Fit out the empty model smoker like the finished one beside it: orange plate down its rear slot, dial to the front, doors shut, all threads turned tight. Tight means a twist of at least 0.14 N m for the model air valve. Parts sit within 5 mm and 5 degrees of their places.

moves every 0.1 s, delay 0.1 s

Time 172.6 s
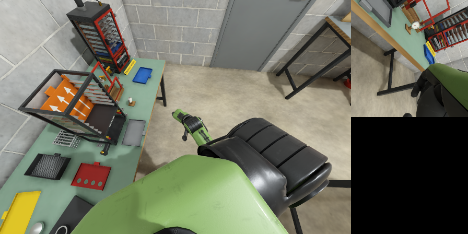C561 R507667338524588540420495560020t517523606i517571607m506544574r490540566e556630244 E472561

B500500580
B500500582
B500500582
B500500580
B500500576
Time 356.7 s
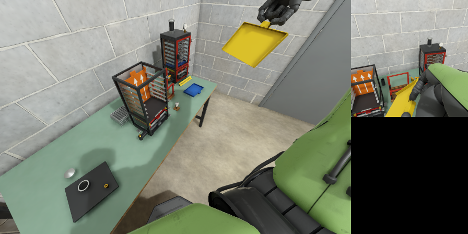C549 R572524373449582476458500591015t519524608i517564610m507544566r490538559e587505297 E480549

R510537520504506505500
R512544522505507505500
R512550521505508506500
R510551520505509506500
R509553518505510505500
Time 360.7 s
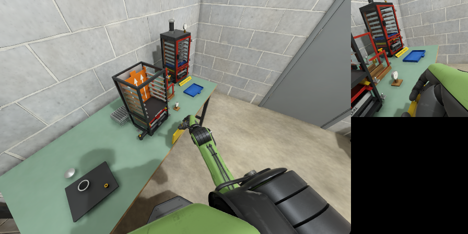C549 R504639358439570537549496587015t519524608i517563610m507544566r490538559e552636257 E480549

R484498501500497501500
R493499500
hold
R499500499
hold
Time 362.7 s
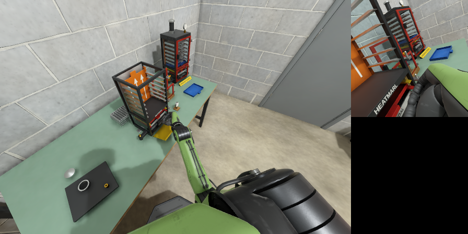C549 R480641368426555540544493590000t518535602i521548601m507544566r490538559e530637260 E480549

hold
hold
R508509497501498494500t500501500i500499500m500500506r500501504
R518519492502496488500t499489504i497516506m500500505r500502507
R529531486503493480500t498486504i496521506
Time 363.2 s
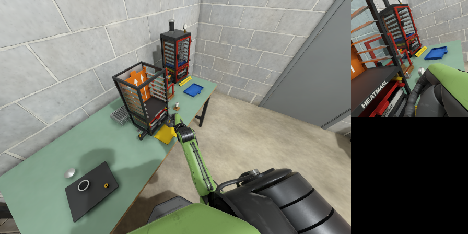C549 R485644366430561538542492590000t518537602i520549602m507544567r490538559e534638258 E480549

R537537482503491474500i497518504m500500502
R543540478503489470500i498509501m500500502
R546540477503487469500i500504500m500500503
R548538475503485469500r500500501
R550535474503484469500
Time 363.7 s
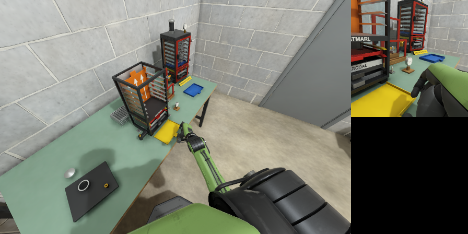C549 R505663356457584532518473595019t517523606i517571608m507544573r490540565e552636250 E480549

R551532473502483468500
R551529472502482468500
R549525473501481469500
R545521475501481472500
R535515480500485478500
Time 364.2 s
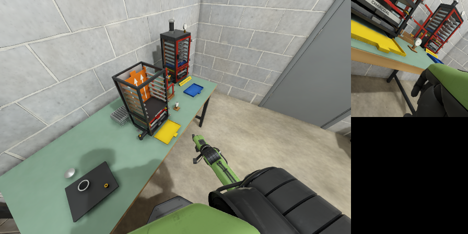C549 R532679342499595530472471592020t517523606i517572608m507544574r490540566e573628241 E480549

R524509486500489484500
R512504493500494492500
R504501498500498497500
hold
hold
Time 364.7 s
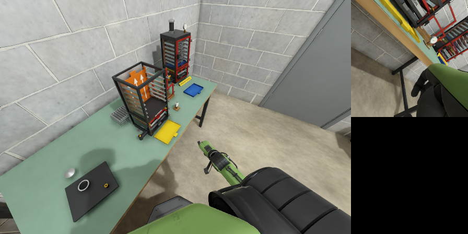C549 R544684336517593532451480585020t517523606i517572608m507544574r490540566e582623238 E480549

hold
hold
R500498500
R500493500e500493500
R500485500e499485500
R499478500e500478500
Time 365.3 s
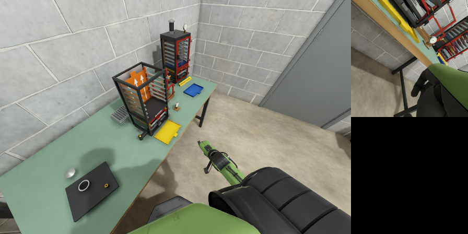C549 R544683336517593531451480585020t517523606i517572608m507544574r490540566e582624239 E480549

R499473500e503476500
R500474500e503477500
R501478500e501478500
R500479500e500478500
R500479500e499478500
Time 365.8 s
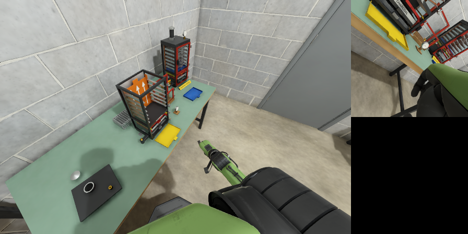C549 R544682336517593532451480585020t517523606i517572608m507544574r490540566e583624239 E480549

R499477500e500477500
R500478500e500477500
R500478500e500478500
R500482500e498480499
R500488500e496485499
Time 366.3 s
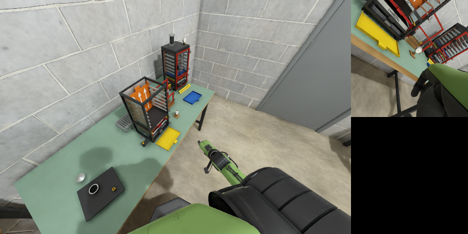C549 R544682336517593532451480585020t517523606i517572608m507544574r490540566e583624239 E480549

R500496500
hold
hold
hold
hold
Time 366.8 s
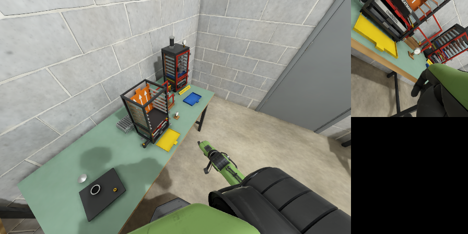C549 R544684336517593531451480585020t517523606i517572608m507544574r490540566e582623239 E480549

B503500501
B514500503
B530500506
B546500508
B555500509
B556500511
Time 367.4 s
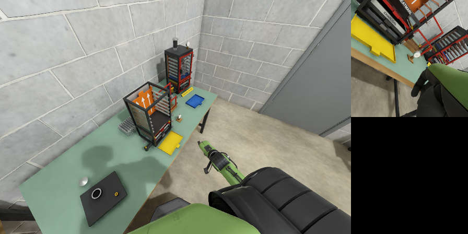C548 R544684337517593532451480585020t517523606i517572608m507544574r490540566e581623240 E480549

B551500510
B540500509
B524500505
B507500506
B497500516
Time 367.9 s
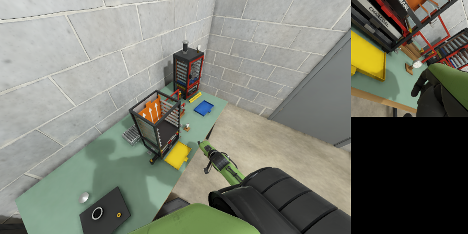C549 R544684335517593531451481585020t517523606i517572608m507544574r490540566e582623237 E480549

R500498497 B491500535
B489499554
B486499566
B486499570
B486499566
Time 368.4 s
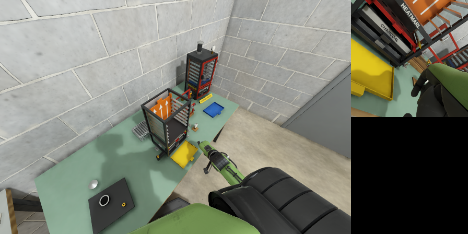C549 R544684336517593531451480585020t517523606i517572608m507544574r490540566e582623238 E480549

R500499499 B488499558
B491499544
B495499525
hold
R501500499
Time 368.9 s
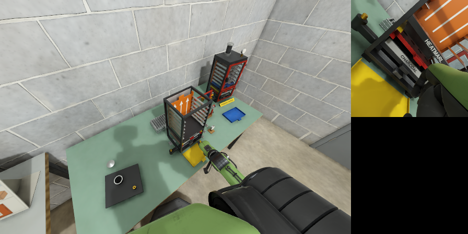C549 R544684336517593531451480585020t517523606i517572608m507544574r490540566e582623239 E480549

hold
hold
hold
hold
R501502494499498497500 B500500500
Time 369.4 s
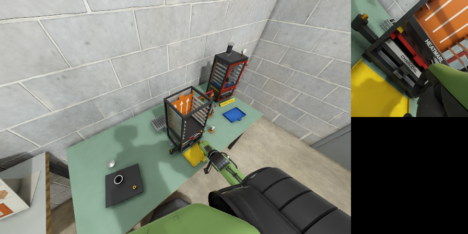C549 R544684336517593531451480585020t517523606i517572608m507544574r490540566e582623238 E480549

R502505488499495494500
R503508482499492490500
R504509480498490489500
R503508482498492490500
R502505486498494493500
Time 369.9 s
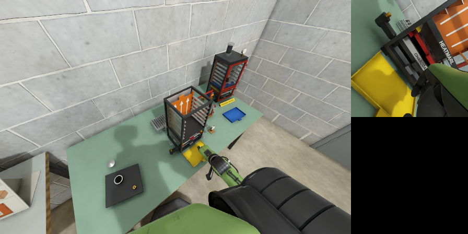C549 R546687329526591532440490579020t517523606i517572608m507544574r490540566e582622235 E480549

R501503492499497496500
hold
hold
R500500499500500500500
hold
hold
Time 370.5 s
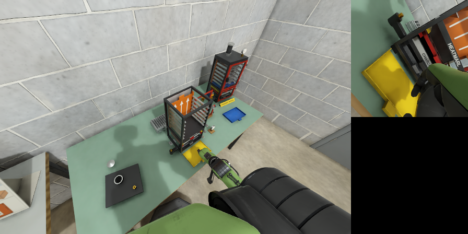C549 R546688326529590532436494577020t517523606i517572608m507544574r490540566e582622232 E480549

R500504501
R501510501
R501514501500499500500
R500514500
R500514500
